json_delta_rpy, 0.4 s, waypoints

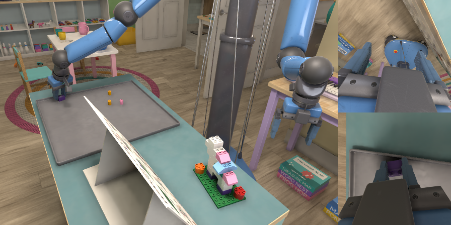R 360 -751 827, -16 -39 -91, -92 39 0, 30. L 491 227 935, 0 0 -100, 0 -100 0, 94. Base. Camera 1198 21 1394, -82 -23 -53, -29 96 4

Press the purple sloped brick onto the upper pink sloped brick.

{"right": {"position": {"x": 0.1, "y": 0.0, "z": 19.6}, "rotation": {"roll": 0.0, "pitch": -0.1, "yaw": 0.0}, "grip": 0.00}, "left": {"position": {"x": 0.0, "y": 0.5, "z": 0.1}}, "base": {"forward": 0.3, "left": 0.1, "turn_left": 0.0}}
